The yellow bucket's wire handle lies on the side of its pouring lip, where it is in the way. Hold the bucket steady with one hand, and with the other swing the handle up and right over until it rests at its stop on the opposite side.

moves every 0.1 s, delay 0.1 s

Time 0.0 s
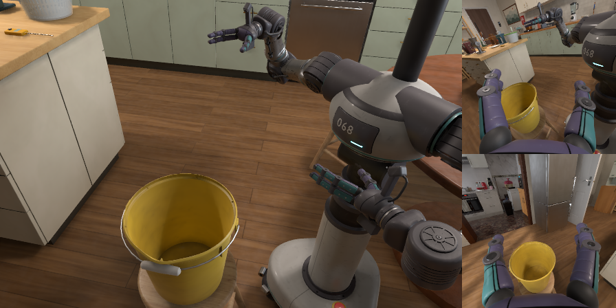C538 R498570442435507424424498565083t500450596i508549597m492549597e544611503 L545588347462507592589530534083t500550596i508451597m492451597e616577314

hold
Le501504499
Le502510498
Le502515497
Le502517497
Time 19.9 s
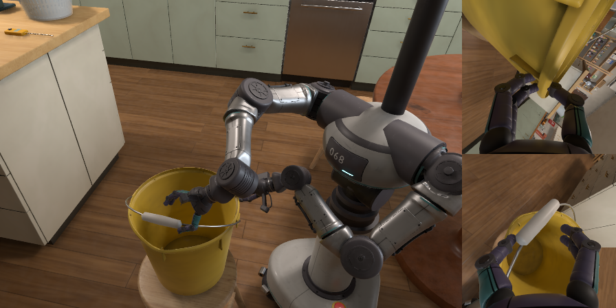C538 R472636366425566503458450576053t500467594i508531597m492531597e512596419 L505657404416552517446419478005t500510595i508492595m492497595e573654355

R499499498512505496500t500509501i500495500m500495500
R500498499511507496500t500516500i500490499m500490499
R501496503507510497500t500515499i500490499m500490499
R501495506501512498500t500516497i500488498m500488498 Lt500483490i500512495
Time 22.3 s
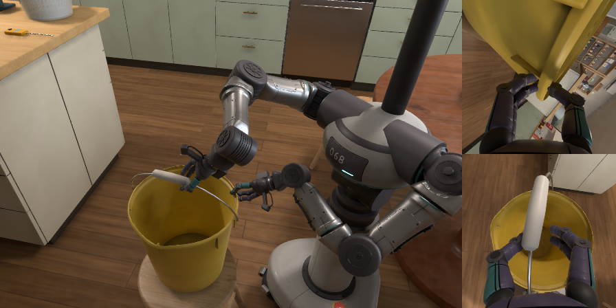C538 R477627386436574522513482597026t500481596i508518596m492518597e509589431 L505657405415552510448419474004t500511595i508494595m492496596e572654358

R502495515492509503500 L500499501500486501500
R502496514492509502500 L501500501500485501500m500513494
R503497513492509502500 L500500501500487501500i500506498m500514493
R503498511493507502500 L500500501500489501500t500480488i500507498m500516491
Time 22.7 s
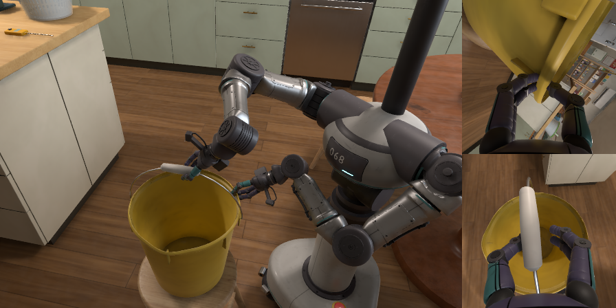C538 R477625392436574522526494596026t500481596i508518596m492518597e508588438 L505657405415552493454419464004t500510595i508495594m492495596e571655365

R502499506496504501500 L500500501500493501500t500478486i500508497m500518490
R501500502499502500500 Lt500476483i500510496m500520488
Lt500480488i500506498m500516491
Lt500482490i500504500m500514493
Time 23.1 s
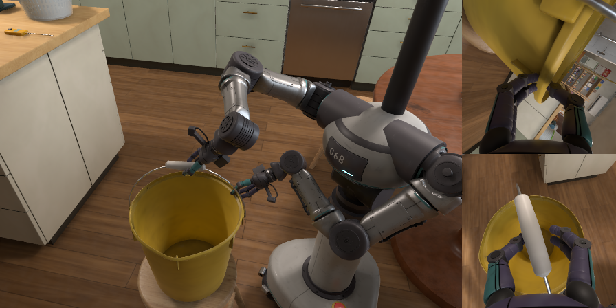C538 R478625393437574522530498595025t500481596i508518596m492518597e508588439 L505657405415552487456419461004t500510595i508495594m492495596e571655367

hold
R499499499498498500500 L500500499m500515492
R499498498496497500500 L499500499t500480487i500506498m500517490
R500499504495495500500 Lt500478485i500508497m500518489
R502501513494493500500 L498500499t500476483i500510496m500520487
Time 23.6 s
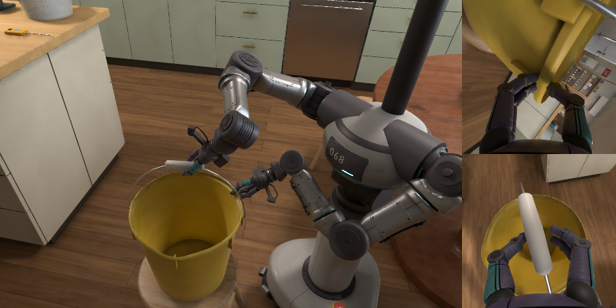C538 R478625393436575517527501596025t500481596i508518596m492518597e507588442 L505657405415552488456419461004t500510595i508495594m492495596e571655367

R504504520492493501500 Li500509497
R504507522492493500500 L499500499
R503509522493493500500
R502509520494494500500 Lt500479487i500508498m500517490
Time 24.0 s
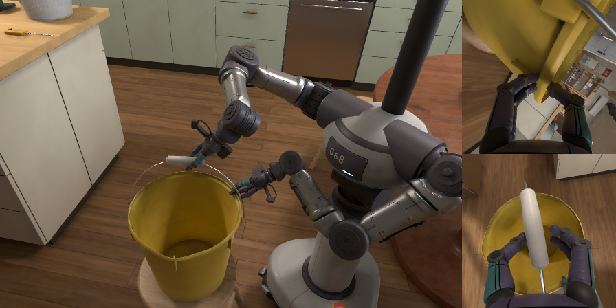C538 R479627401435576502517512598025t500481596i508518596m492518597e506590457 L505657405415552488456419461004t500510595i508495594m492495596e571654367

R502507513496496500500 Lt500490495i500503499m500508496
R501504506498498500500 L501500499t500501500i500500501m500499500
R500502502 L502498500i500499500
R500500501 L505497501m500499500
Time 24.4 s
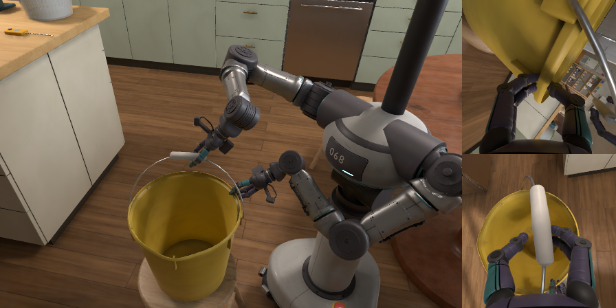C538 R479630406435576495512517598026t500481596i508518596m492518597e507593463 L505657404415552488456419461006t500512596i508495594m492494596e571654367

L510493504499501502500t500500499i500498500m500499500
L516491506498503503500i500499500e504505500
L517496507497505504500t500504500i500496500m500499499
L515506507497507505500t500502501i500497501m500499499
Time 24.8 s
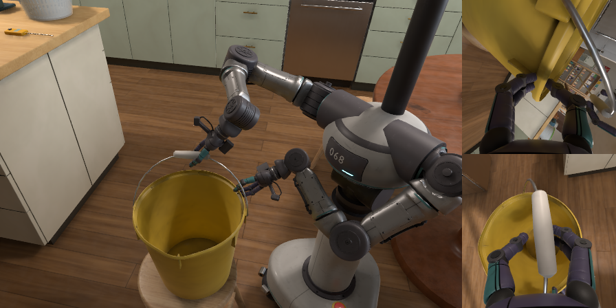C538 R479630406435576495512517598026t500481596i508518596m492518597e507593463 L510655406413549489458417464010t500513595i508492595m492491597e572656366

L511524506496509506500t500504501i500494501m500494500
L508541504496509507500t500501500i500496501m500495500
L499552498495509506500
Rt500499500i500501500m500501500 L487556492495509505500t500479498
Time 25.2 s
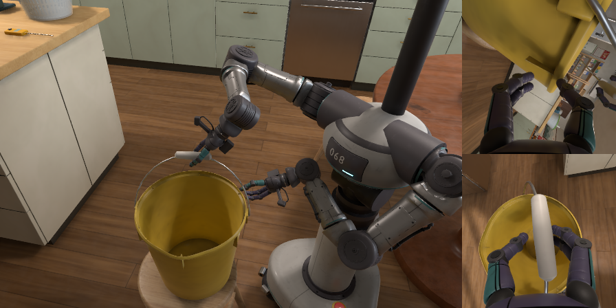C538 R480629406435576495512517598026t500481596i508518596m492518597e507593463 L514665409408538498464410475042t500541596i508488596m492487596e579660361

R499500499t500498500i500502500m500502500 L483549488497508503500t500460499
R498500498i500501500m500501500 L483539487498506500500t500444504
R499501500t500496500i500504500m500504500 L498501500500500500500t500447504i500487501m500487500
Lt500444503
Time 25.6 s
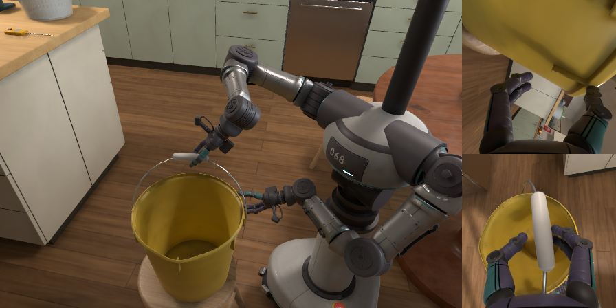C538 R480629405435576495512517598029t500480596i508520597m492519597e507593463 L511672408405532501469407481063t500561588i508487596m492486596e579660359

R499500501 Li500488501
Ri500501500 Lt500450499
hold
L498508499
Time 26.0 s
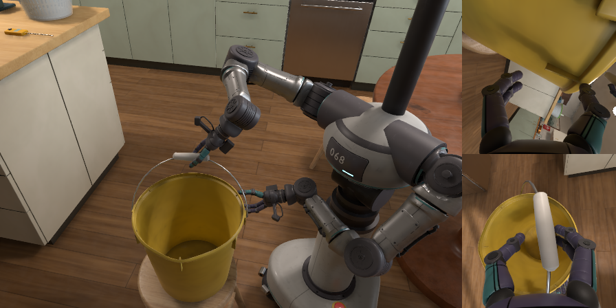C538 R480629406435576495512517598035t500477596i508523597m492522597e507593463 L511670408404529501471406482068t500554591i508474597m492474596e579660359

L499507499
L499506499
hold
L498506499
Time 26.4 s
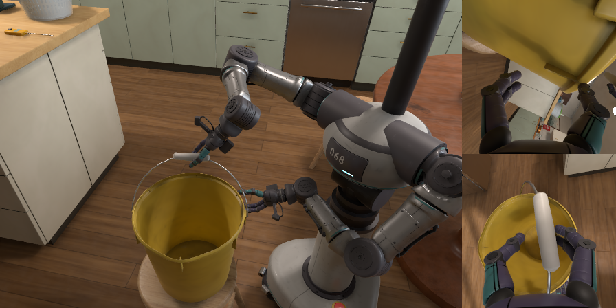C538 R480629406435576495512517598035t500477596i508523597m492522597e507593463 L511669408404529501471406482067t500552592i508474597m492474596e579660359

L498506499
L499505499
L499505499
L498505499
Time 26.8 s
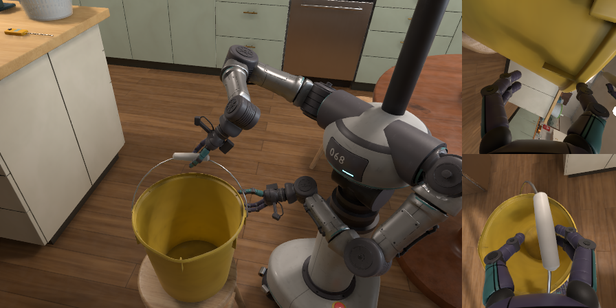C538 R480629406435576495512517598035t500477596i508523597m492522597e507593463 L512668408404529501471406482065t500550593i508474597m492474596e579660359

Lt500455497
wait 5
Lt500456496
hold
hold
hold
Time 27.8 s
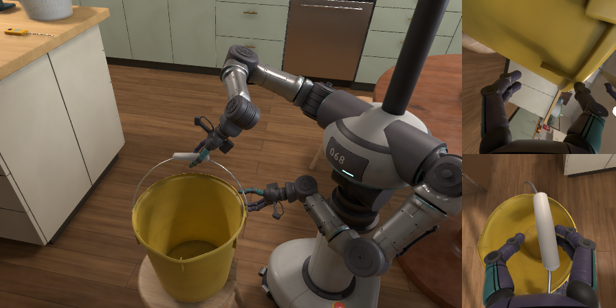C538 R480629406435576495512517598035t500477596i508523597m492522597e507593463 L511668408404529501471406482063t500548593i508474597m492474596e579660359

Lt500456496
hold
hold
hold
hold
hold
hold
hold
hold
hold
hold
hold
Lt500455495
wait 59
L498503498t500471501i500501499m500501500
L498497497t500475503i500506499m500506500
